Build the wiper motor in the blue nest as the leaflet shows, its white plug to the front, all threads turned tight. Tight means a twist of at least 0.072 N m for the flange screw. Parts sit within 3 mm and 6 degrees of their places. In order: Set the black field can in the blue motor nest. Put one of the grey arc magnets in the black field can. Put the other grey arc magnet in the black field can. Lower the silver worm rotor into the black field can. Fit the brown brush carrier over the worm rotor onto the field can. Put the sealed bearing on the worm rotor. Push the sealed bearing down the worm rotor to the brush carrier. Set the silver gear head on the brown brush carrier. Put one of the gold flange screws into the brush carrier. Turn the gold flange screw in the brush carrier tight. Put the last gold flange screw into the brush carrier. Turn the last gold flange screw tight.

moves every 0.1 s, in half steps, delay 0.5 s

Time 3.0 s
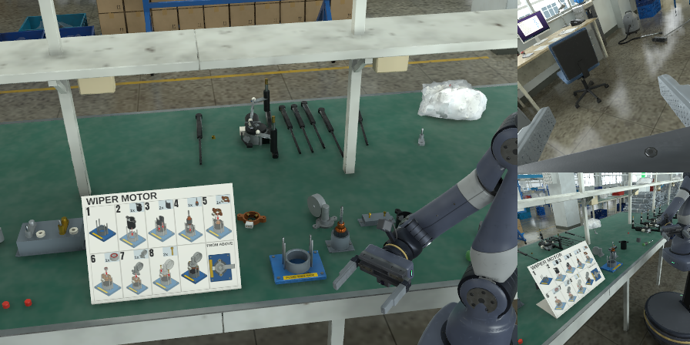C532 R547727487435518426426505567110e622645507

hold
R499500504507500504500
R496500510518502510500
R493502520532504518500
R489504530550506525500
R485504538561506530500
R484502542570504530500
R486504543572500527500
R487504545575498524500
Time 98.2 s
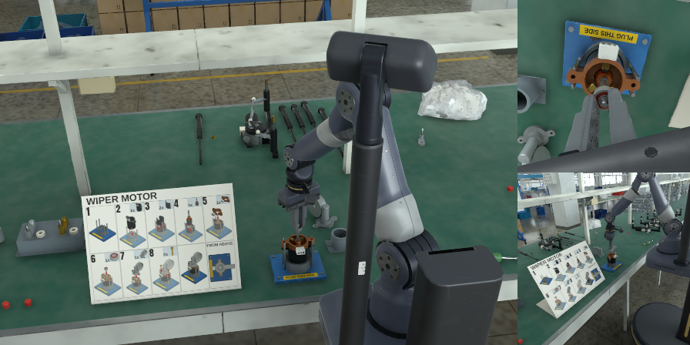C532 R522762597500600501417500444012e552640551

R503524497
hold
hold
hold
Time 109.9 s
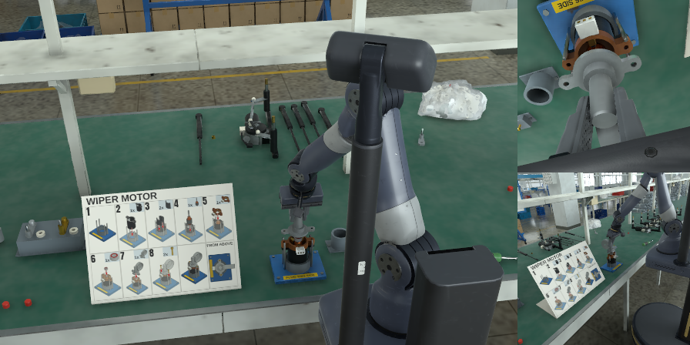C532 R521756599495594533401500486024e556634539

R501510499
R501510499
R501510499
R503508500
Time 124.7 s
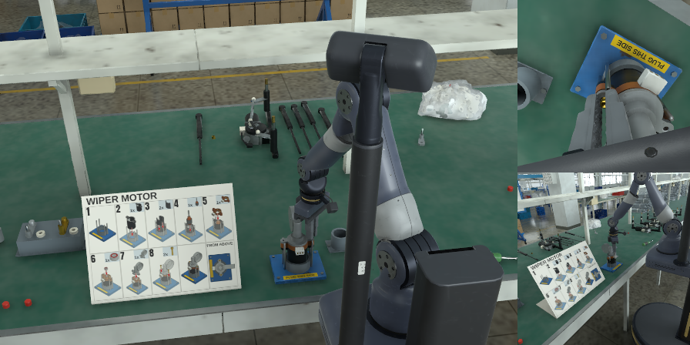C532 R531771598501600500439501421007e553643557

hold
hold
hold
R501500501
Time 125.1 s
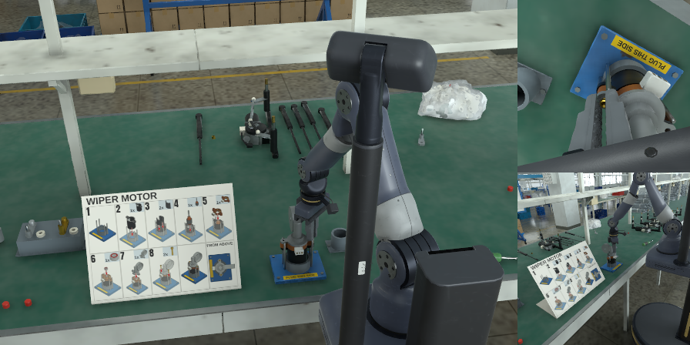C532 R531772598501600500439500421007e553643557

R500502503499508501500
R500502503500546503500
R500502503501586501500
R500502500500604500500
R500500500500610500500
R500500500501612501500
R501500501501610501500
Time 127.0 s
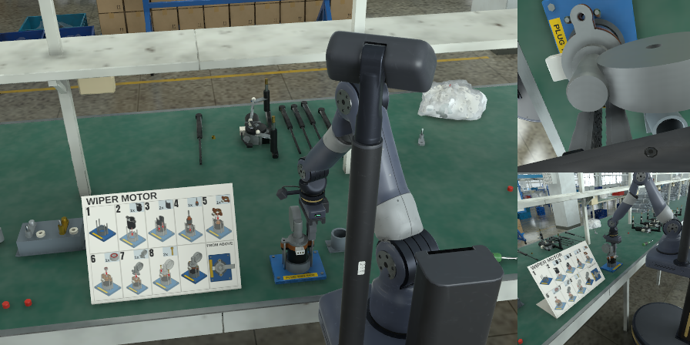C532 R531772599500600500489500599007e553644557

hold
R503500497500500500500
hold
R501500499500492500510
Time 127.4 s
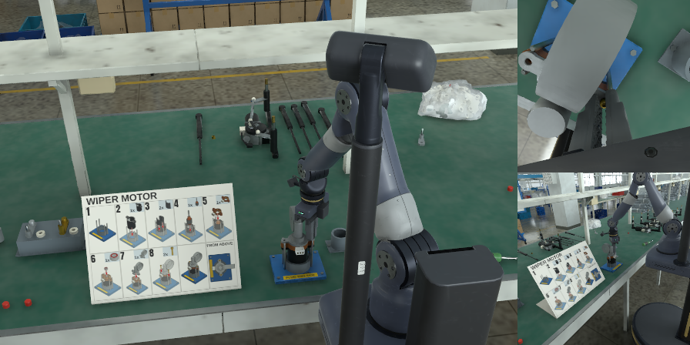C532 R531772599500600500564500577007e553644558

R501500499500454500507
R501500499500412500500
R503498500500392500500
R503498500500388500500
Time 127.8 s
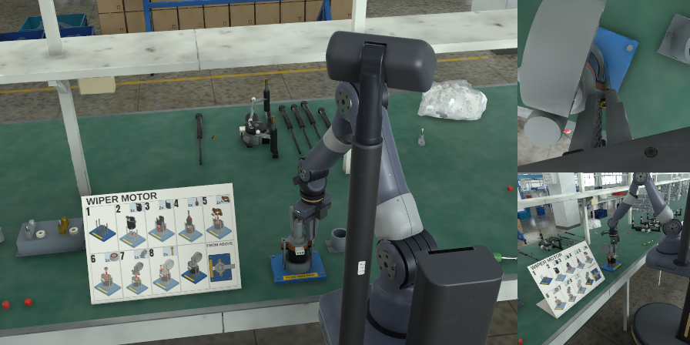C532 R531772599500600500572500570007e553644557

R500498500500388500500
R500500500500386500500
R501500499500388500500
R501498499500388500500
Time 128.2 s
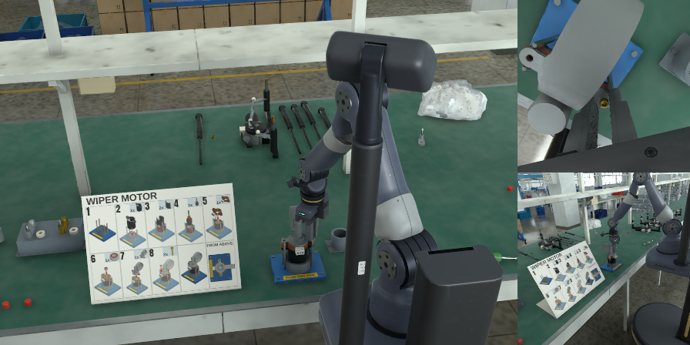C532 R531773598500600500545500589014e553644558

R501498499500388500500
R501500499500388500500
R503500500500390500500
R503498500500390500500
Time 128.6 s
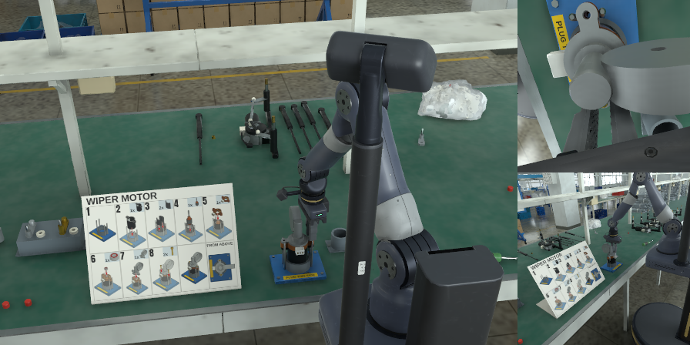C532 R531773599500600500464500593014e553644558

R501498499501388501500
R501498499501388501500
R501500499501388499500
R501500499501388499500
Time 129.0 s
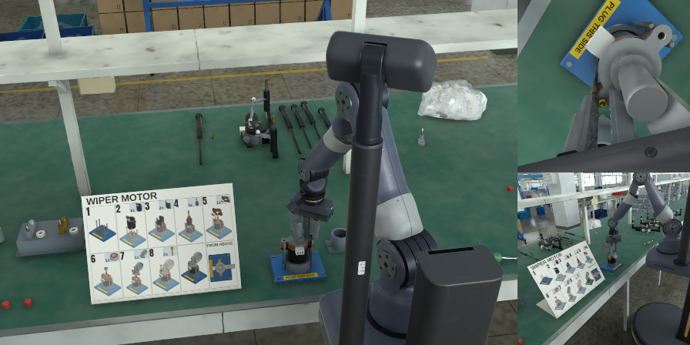C532 R531773598500600500406500535014e553644558

R501500499500388500500
R503498500500386500500
R503498500500388500500
R501498499501388499500
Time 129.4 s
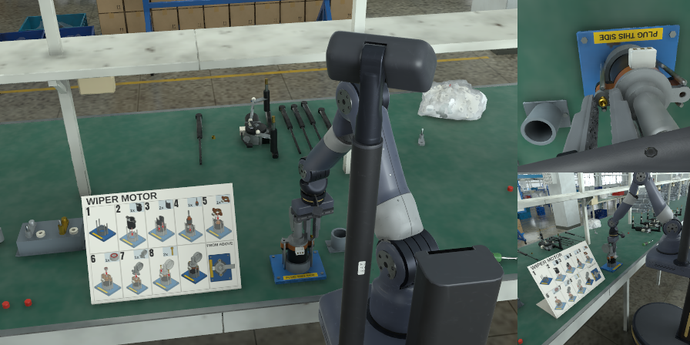C532 R531772598499600500411499454014e553644558

R501500499501388499500
R501500499500388500500
R500498500500388500500
R500498500500402500485
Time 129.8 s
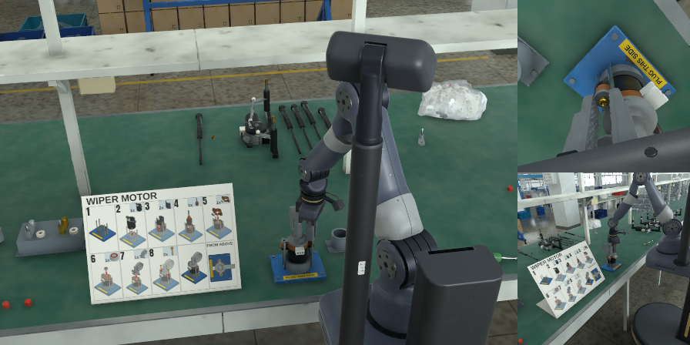C532 R531773598500600500474500403014e553644558

R501498499500480500500
R503500500500564500500
R503500500500606500500
R503498500500612500500
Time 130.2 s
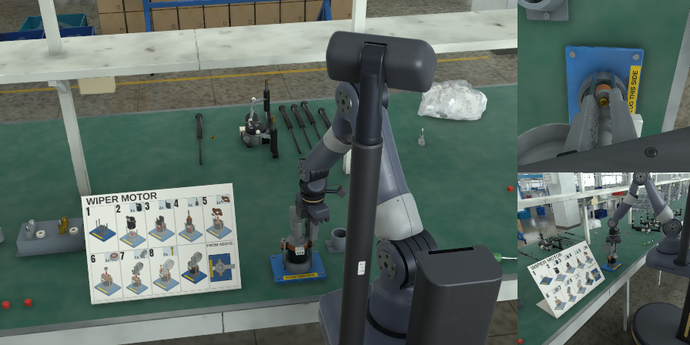C532 R531773598500600500555500416014e553644558

R501498499500612500500
R501498499500612500500
R501498499500612500500
R501498499500612500500
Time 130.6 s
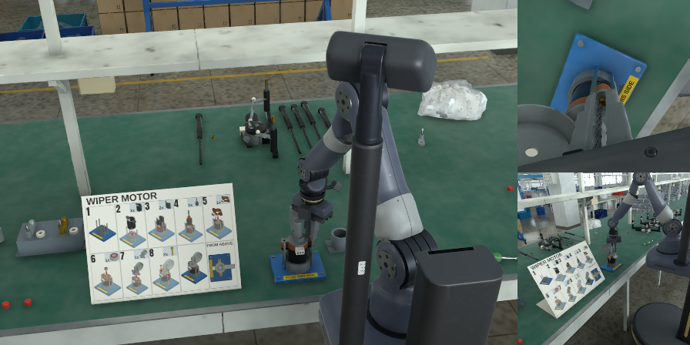C532 R531772598500600500568500427008e553644558

R501498499500612500500
R501498499501612501500
R501498499501612501500
R501498499500612503500
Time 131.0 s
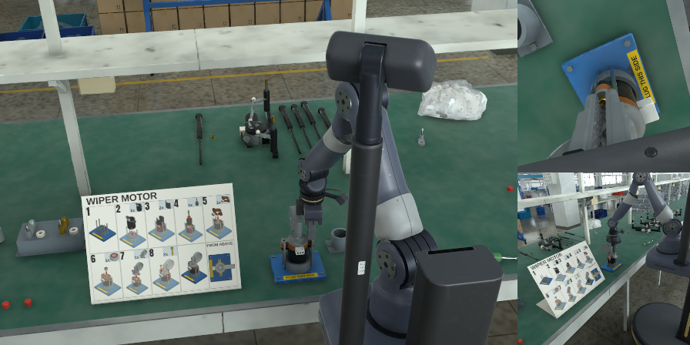C532 R531773599500600500491500400007e553644558

R501498499499612501500
R501498499499612501500
R501498499501610501500
R500498500501612501500
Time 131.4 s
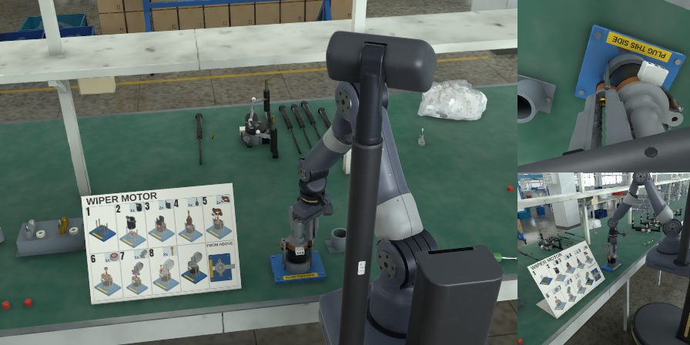C532 R531773599500600500420500440007e553644558

R500498500500612500500
R500498500499614501500
R501498499500612503500
R501500499501612501500
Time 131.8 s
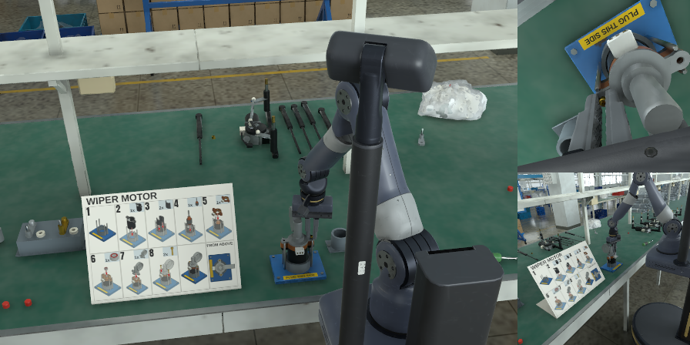C532 R531773598500600500402500519007e553644558

R501498499500612500500
R500498500500610500500
R500498500501610501500
R501498499501606501500
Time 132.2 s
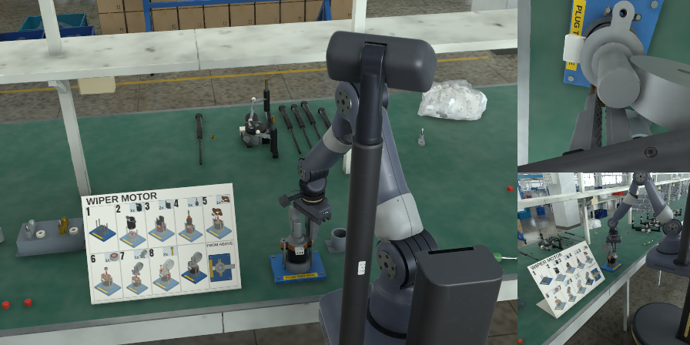C532 R531772599500600500449500586007e553644558

R501498499500566500500
R500498500500524500500
hold
hold
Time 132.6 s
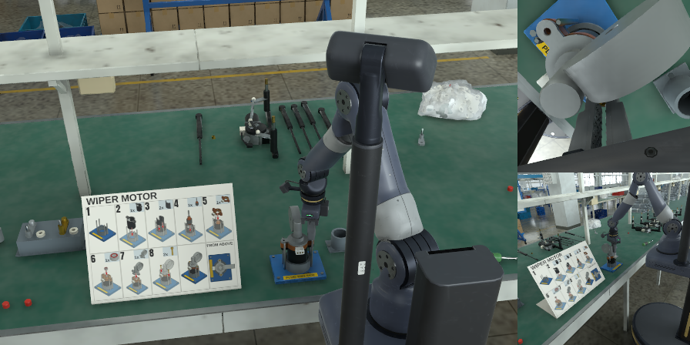C532 R531773599501600500529500596007e553644558

R501498499501452501510
R501498499501406501507
R501500499500390500500
R501500499499390499500
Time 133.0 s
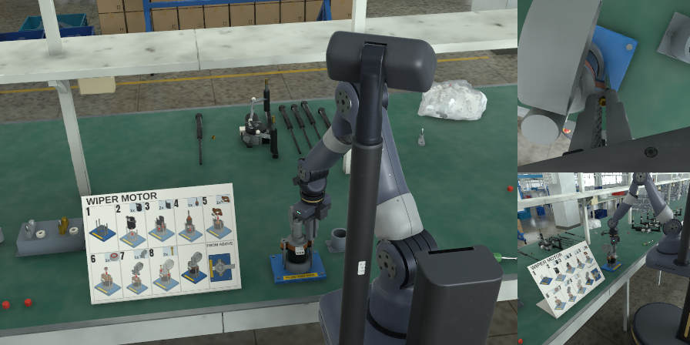C532 R531773598501600500572500569007e553644558

R503500500500390500500
R503498500500388500500
R501498499500386500500
R501498499500388500500
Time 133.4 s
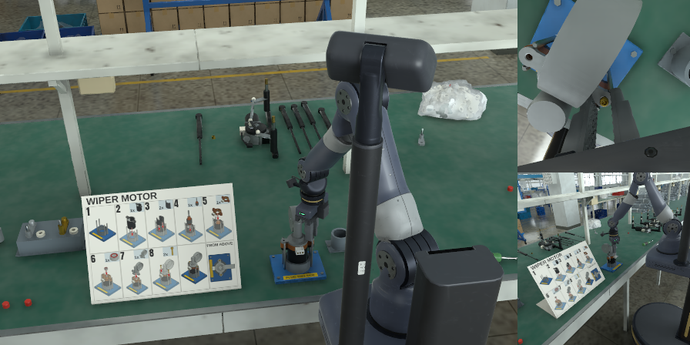C532 R531772598500600501544499590017e553644557

R501500499500390500500
R501500499500388500500
R501500499500388500500
R501498499500388500500
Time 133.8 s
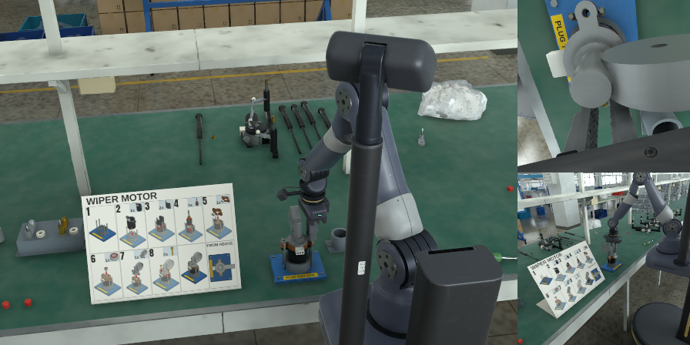C532 R531772599500600500464500593014e553644558

R501498499501388499500
R501498499501388499500
R501500499500388500500
R503500500500388500500
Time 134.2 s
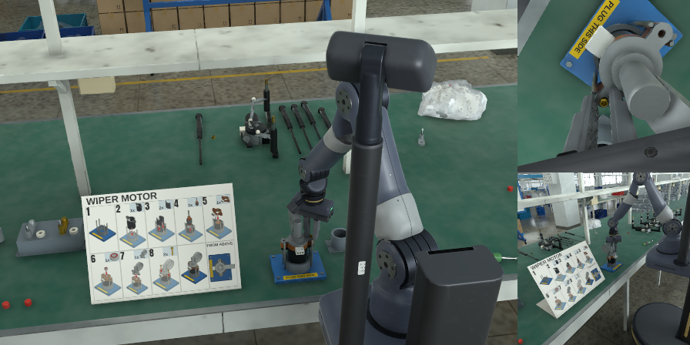C532 R531773598500600500406500535014e553644558

R503498500500388500500
R501498499500388500500
R501498499500388500500
R501500499501390499500
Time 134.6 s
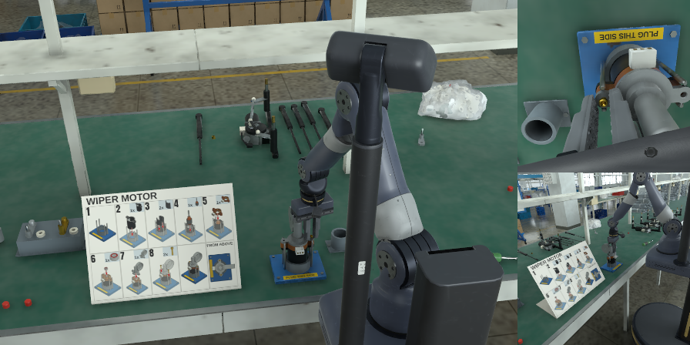C532 R531772598500600500411500454014e553644557

R500500500501388499500
R501500499500386500500
R503498500500390500500
R503498500500404500485
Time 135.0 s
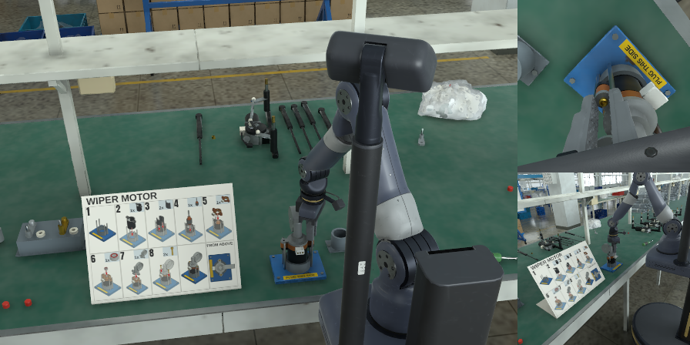C532 R531772598500600500475500403014e553644558

R501498499500480500500
R501500499500566500500
R501500499500606500500
R501500499500612500500
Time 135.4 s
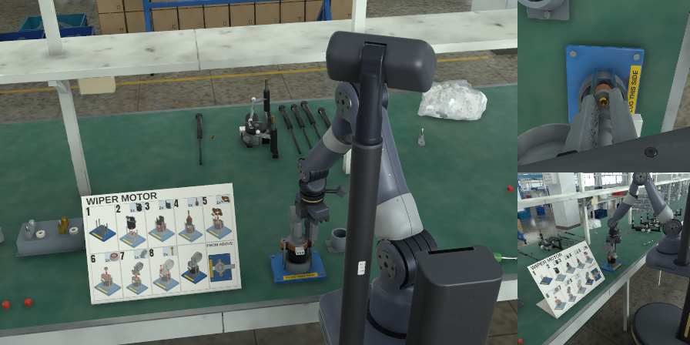C532 R531773598500600500555500417014e553644558

R501500499500612500500
R501498499500612500500
R501498499501612501500
R501498499501612501500
